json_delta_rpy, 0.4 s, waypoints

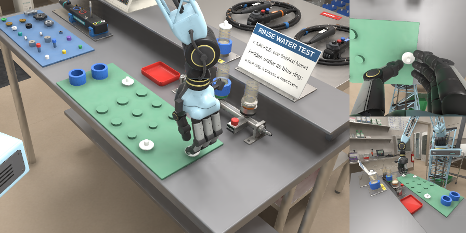R 565 -305 911, 0 1 -100, -42 -91 -1, 21, tips 0 -23 175, 30 22 178, 0 22 178, -30 21 178. Camera -231 -595 1626, 73 32 -60, 42 -91 4

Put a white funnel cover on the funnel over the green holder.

{"arm": {"position": {"x": 1.1, "y": -0.6, "z": -18.5}, "rotation": {"roll": -0.5, "pitch": 0.1, "yaw": 0.0}, "thumb": {"thumb_x": 0.0, "thumb_y": -0.5, "thumb_z": 0.1}, "index": {"index_x": 0.0, "index_y": -1.6, "index_z": -0.5}, "middle": {"middle_x": 0.0, "middle_y": 0.3, "middle_z": 0.0}, "ring": {"ring_x": 0.0, "ring_y": -0.6, "ring_z": 0.0}}}
